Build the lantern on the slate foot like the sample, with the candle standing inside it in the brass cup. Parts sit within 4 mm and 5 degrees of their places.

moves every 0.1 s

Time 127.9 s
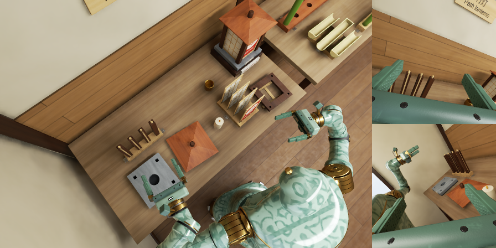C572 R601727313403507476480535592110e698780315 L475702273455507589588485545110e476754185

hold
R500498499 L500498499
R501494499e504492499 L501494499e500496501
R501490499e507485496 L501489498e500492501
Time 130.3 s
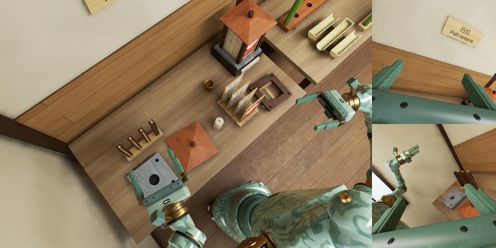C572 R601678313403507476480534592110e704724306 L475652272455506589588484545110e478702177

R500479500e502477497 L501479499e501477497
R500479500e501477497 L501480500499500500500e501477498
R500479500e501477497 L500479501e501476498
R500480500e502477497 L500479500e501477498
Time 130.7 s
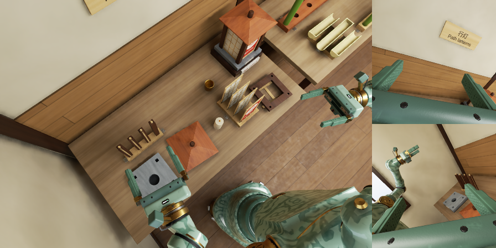C572 R601669313403507476480534592110e704714305 L475643272455507589588485545110e479691176

R500480500e502477497 L500480500e501479498
R500481500e503477496 L500482500e501481499
R500484501499500500500e504479495 L500485500e502485499
R500489501e503485496 L500489500e501490500
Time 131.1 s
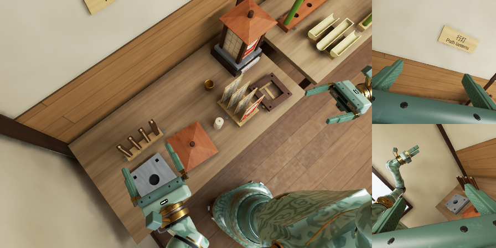C572 R601661313403507476480535592110e706704303 L475636272455507589588485545110e479683176

R500494500e502491498 L500494501e500495502
hold
hold
hold
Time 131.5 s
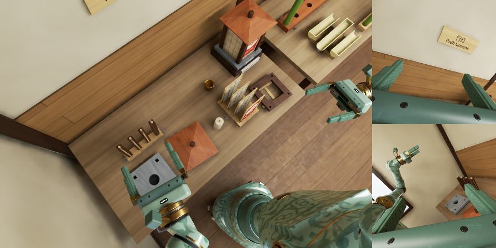C572 R601661313403507476480535591110e706702303 L475635273455507589588485545110e479682176

L500498499
hold
B501499500
B503497500
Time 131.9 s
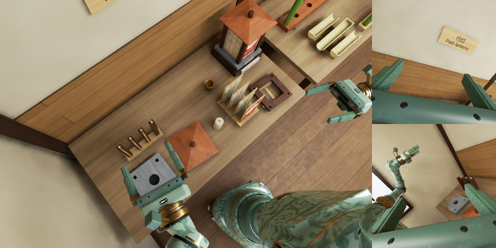C572 R601661313403507476480535592110e706702303 L475635273455507589588485545110e479682176

B507493501
B511488502
B515484502
B519481503
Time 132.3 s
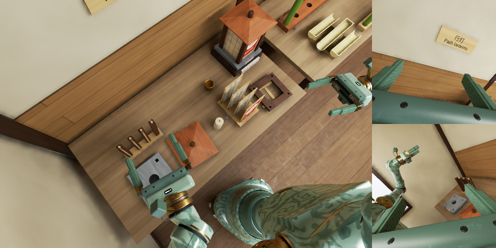C572 R604661320403507476480535591110e708702309 L478635279455507589588485546110e482682182

B522477503
B525474504
B527472504
B529470504
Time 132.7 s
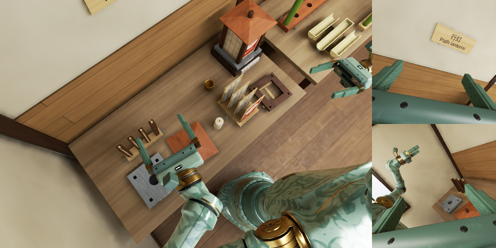C572 R609661335403507475479535591110e713702324 L483635293454507588587485547110e488682194

B531468504
B532467505
B532467505
B532467505
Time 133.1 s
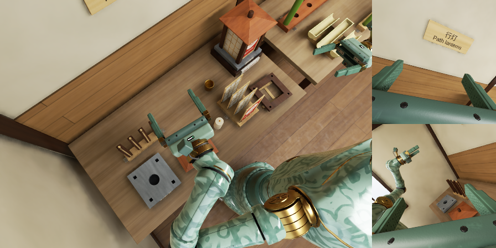C572 R615661354404507473477535591110e720702344 L490635309452507588586485548110e497682211

B531468504
B530469504
B528471504
B526473504
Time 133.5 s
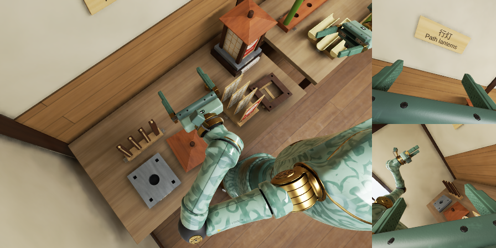C572 R621661371404507472476535591110e725702363 L496635325451507587586485549110e504682227

R500499499 B523476503
B520480503
B516483503
B512487502
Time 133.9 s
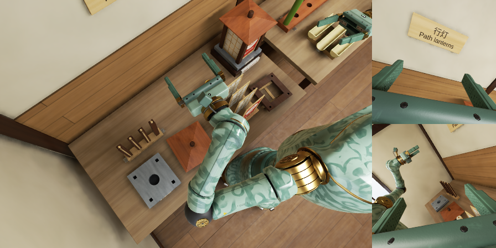C572 R624661382404507471475535590110e729702375 L500635335450507587585485550110e509682237

B509491501
hold
hold
hold
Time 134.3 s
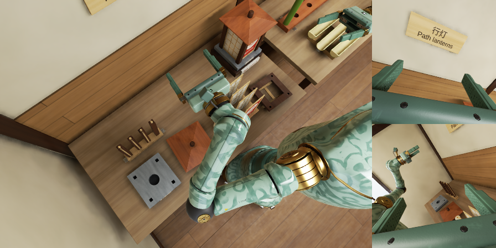C572 R625661384405507471475535590110e730702379 L501635336450507586585485550110e510682240

hold
hold
hold
hold
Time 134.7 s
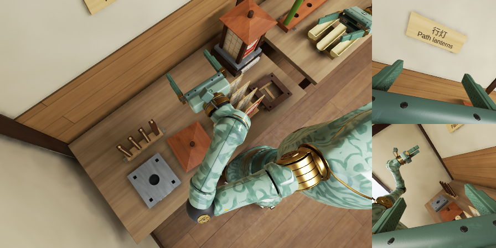C572 R625661384404507471475535590110e730702379 L501635336450507587585485550110e510682240

hold
L500500499
L497504502499500499500
L489515506496501498500e500510505
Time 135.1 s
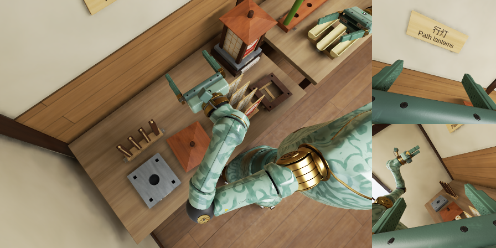C572 R625661383404507471475535590110e730702379 L499637337451509586585485550110e510682240

L481530511492502497500e500519510
L475547518489503495500e501527515
L475563527486506494500e503533521
L483577537483511494500e505537528
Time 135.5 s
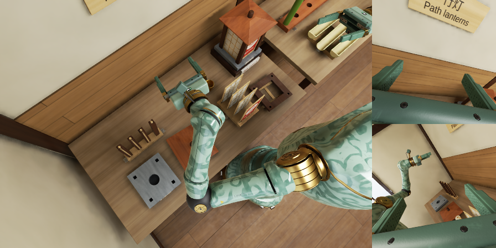C572 R625660383404507471475535590110e730702379 L489660347459528587588487546110e511693246

L497589547481516494500e507538536
L513596555480521496500e510538542
L530598560480525498500e514535546
L547596561482528500500e517530547
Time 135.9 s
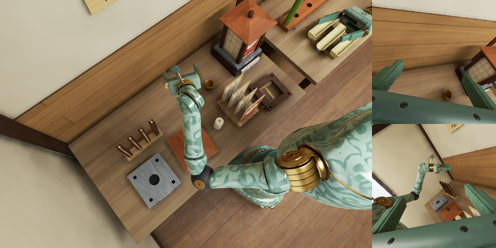C572 R624660383404507471475535590110e730702379 L497701371489555583598493518110e516709264

L559588557485529502500e518525545
L565576549488529504500e519520542
L564562539491527504500e518514537
L556547528494523504500e516510530
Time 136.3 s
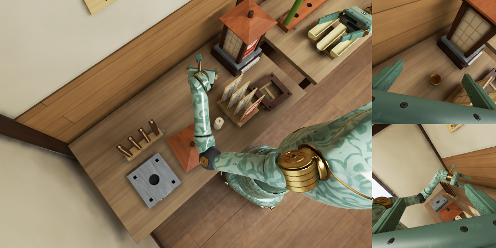C572 R625661384404507471475535590110e730702379 L525732390518568571597498477110e524718282

L543533518496518504500e512506522
L527519510498511502500e508503514
L511507504499504501500
hold
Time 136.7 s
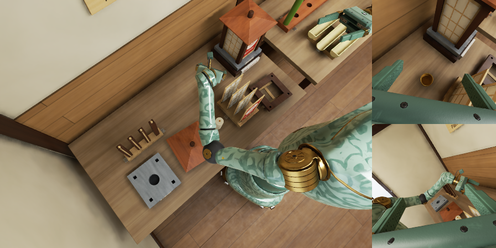C572 R625661384404507471475535590110e730702379 L534739394525571566593501464110e528720289

L500499499500500500500
hold
L500500499500500500470
L500507499
L500518500
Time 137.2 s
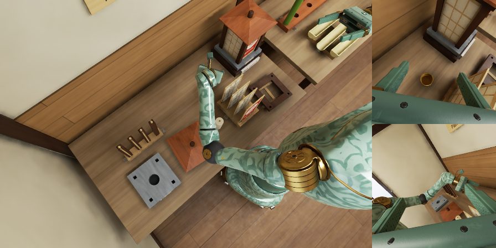C572 R625661383404507471475535590110e730702379 L534741394525571566593501464080e528720288

L500532500
L500543499
L500549499
L500552499e518517501
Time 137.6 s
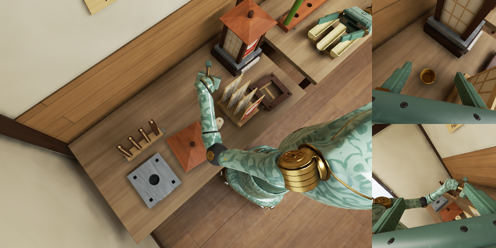C572 R625661383404507471475535590110e730702379 L534758394525571566593501464080e533726287

L500552499500500500500e519516503
L500548499e517512505
L500537500
L500525499500500500500
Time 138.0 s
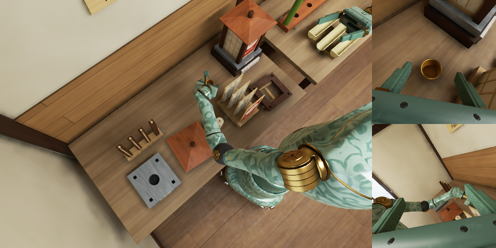C572 R625661384404507471475535590110e730702379 L534778394526570566593500464080e540731289

L500513499
hold
hold
hold
hold
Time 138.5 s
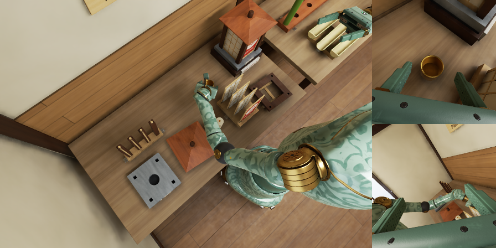C572 R625661383404507471475535590110e730702379 L534782394526570566593500464080e541731290

L502507504
L503515509
L504519513500499500500
L504520514
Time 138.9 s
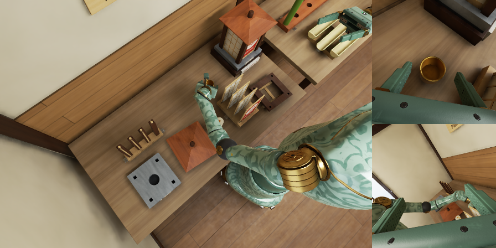C572 R625661383404507471475535590110e730702379 L535787398525570566593500464080e544731295

L504518512
L503514509
L502507505
hold
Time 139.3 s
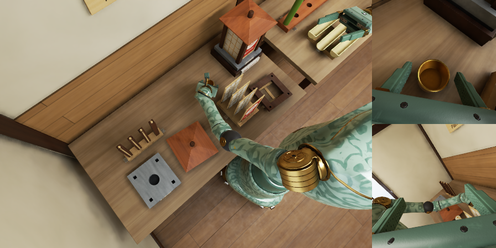C572 R625661384404507471475535590110e730702379 L537794402525570566594500465080e548729302

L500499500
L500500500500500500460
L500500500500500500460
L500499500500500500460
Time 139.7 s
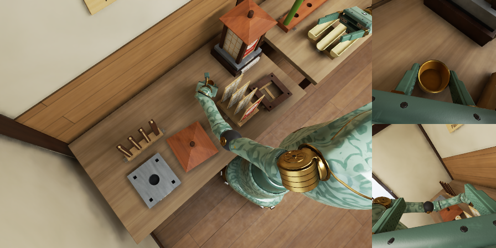C572 R625661383404507471475535590110e730702379 L537794402525570566594500465053e548729303

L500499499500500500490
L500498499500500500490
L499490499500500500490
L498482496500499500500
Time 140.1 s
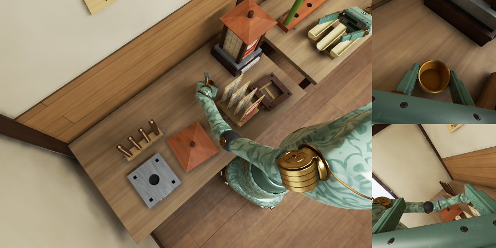C572 R625661384405507471475535590110e730702379 L536792402525571566594500465053e547729302

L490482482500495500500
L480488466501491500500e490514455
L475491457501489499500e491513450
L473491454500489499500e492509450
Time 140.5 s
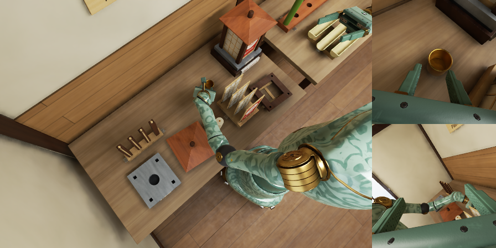C572 R625660383405507471475535590110e730702379 L529786390517570569597500476043e542734285

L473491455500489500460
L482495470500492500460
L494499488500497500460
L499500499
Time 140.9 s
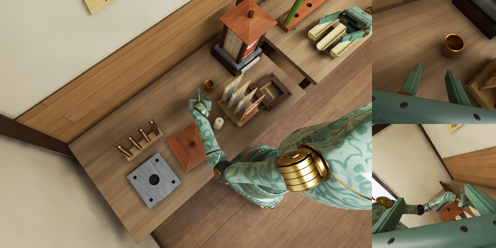C572 R625660383405507471475535590110e730702379 L522783377510570570599500486036e540735271

L500500500500500500464
L500500500500500500540
L504499505500502500540
L510497513500505500540
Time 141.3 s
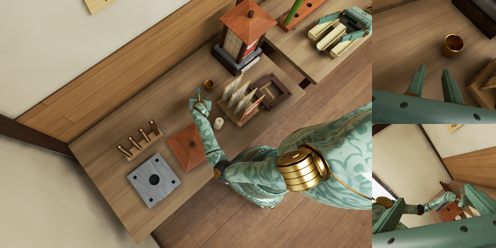C572 R625660383405507471475535590110e730702379 L522784378511570570599500485040e540735272

L517496524500509500540
L523497533500513500500
L522496532500513500500
L517497524500510500500
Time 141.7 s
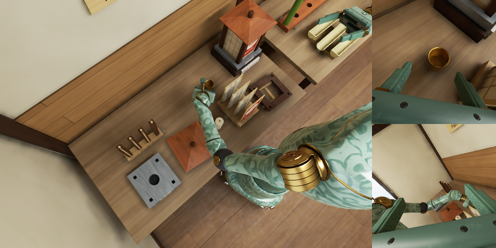C572 R625661384404507471475535590110e730702379 L531782390522570568595500469080e540732285

L510498513500506500500
hold
L501499500
hold
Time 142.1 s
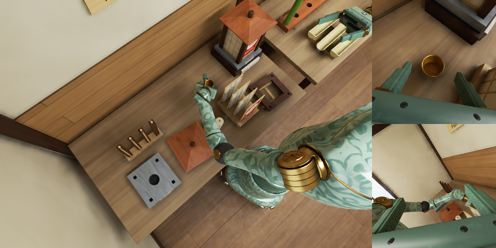C572 R625661383405507471475535590110e730702379 L533782394526570566593500464080e540731289

hold
L501504502
L503511507
L504517512
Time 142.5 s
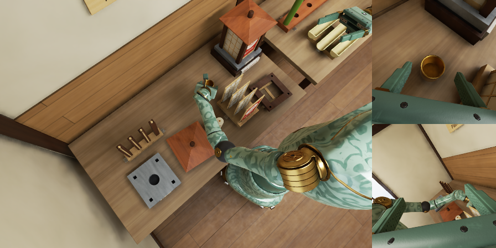C572 R625661383404507471475535590110e730702379 L534785396526570566593500464080e542731291

L504520515500499501500
L505519513
L505516511
L503510507
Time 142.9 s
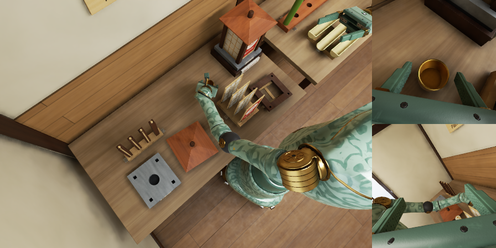C572 R625661383404507471475535590110e730702379 L536793402525570567594500465080e547730301

L501504503
hold
L500499499501500500460
L500499499501500500460
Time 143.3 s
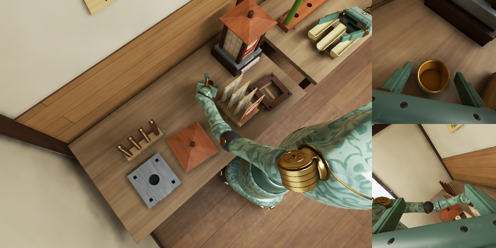C572 R625661383404507471475535590110e730702379 L536794402525570567594501465063e547729302

L500500500500500500460
L500500500500500500460
L500499500500500500490
L500493499500500500490
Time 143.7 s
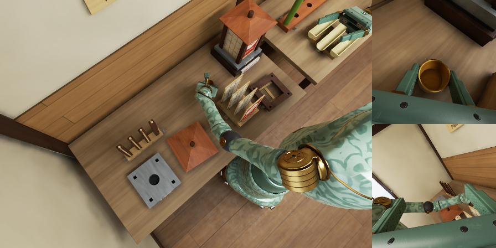C572 R625661384404507471475535590110e730702379 L536793402525570567594500465053e547729302

L500484499500499500490
L493482488500497500500e493507477
L483486471500493500500e491512462
L476489460500490500500
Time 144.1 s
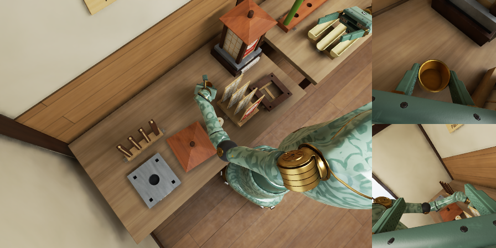C572 R625661384405507471475535590110e730702379 L531787394519571568596501472053e544732292

L474490456501489500500
L474491455501489500500
L474491454500489499500
L474491454500488499500
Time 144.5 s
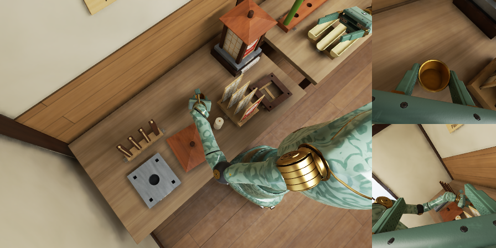C572 R625661384405507471475535590110e730702379 L520783374508570571599500489053e539735270

L473491454500488500500e500499457
L473491454500489500500e502498459
L473491455500489500500
L473492455500488500500
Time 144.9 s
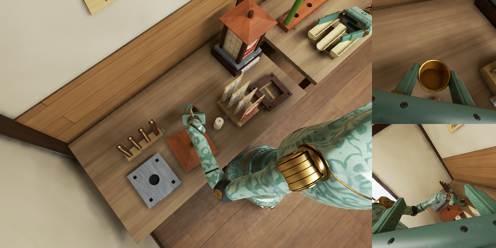C572 R625661383405507471475535590110e730702379 L508779354495570571600500506053e539733252

L473492454500488500500
L473493453500488500500
L472495453500488500500
L472498453500488500500
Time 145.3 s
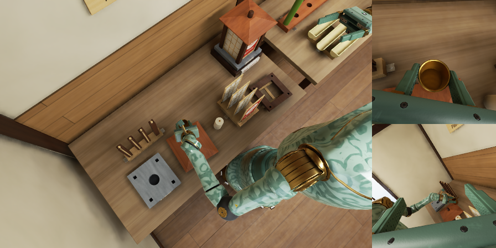C572 R625661383405507471475535590110e730702379 L495776334483570569597500524053e541729236

L473500453500488500500e513495475
L473501452500488500500
L473502452500488500500
L473503452500488500500
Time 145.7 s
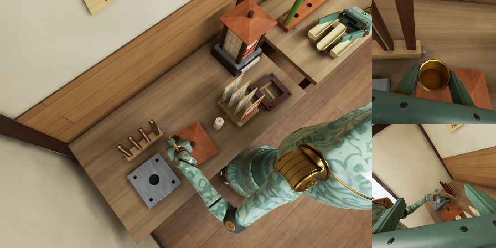C572 R625661383405507471475535590110e730702379 L483777314471570565591500541053e546726225

L473503452500488501500
L473503452500488501500
L473503452500488500500
L474503452500488500500
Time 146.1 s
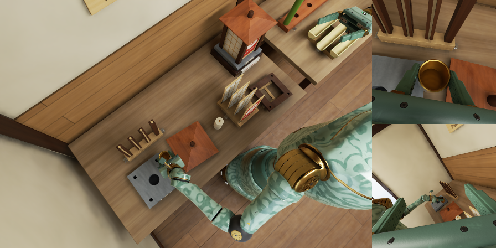C572 R625661383405507471475535590110e730702379 L471778293460570559583500556053e549723219

L474502452500488500500
L475502453499488500500
L476502455499488500500
L480504464500491500500e502501501
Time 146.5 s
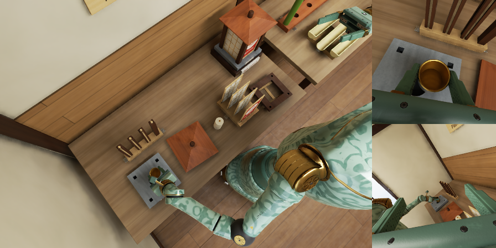C572 R625660383405507471475535590110e730702379 L460779274450570551572500570053e550721216

L488507477500494500500
L494508489
L498507496
L500505499
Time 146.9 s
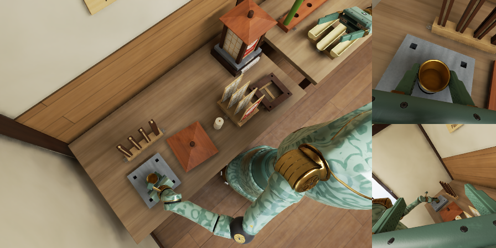C572 R625661383404507471475535590110e730702379 L457783269449570549569500572053e550723217

hold
hold
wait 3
L501501500
L501504500500500501500
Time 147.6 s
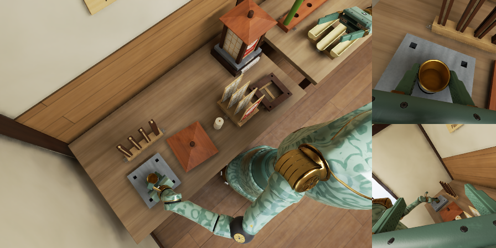C572 R625661383405507471475535590110e730702379 L457783269449570549569500572053e550723218

L501505500
L501505500
L501505500
L500505500
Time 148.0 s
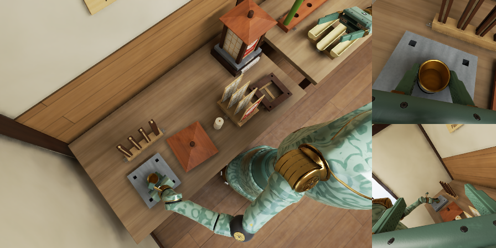C572 R625661383405507471475535590110e730702379 L458786269448570549569501572053e551724219

L500505499
L500505499
L501504500
L501504500
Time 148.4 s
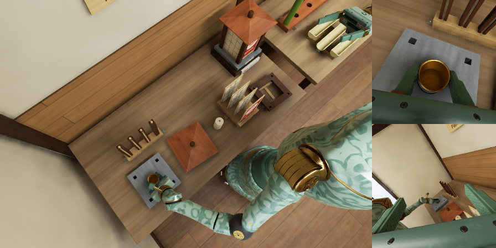C572 R625661383405507471475535590110e730702379 L458788269448570549569501572053e551725220

L500505500
L500505500
L500505500
L500505500
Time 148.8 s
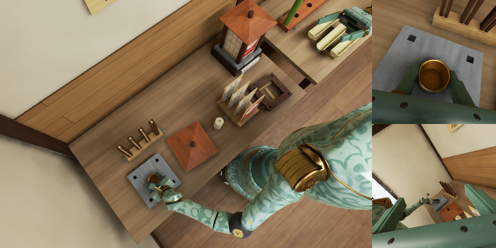C572 R625661383405507471475535590110e730702379 L458791269448570549569501572053e550726222

L501504500
L500499500
hold
L500499500
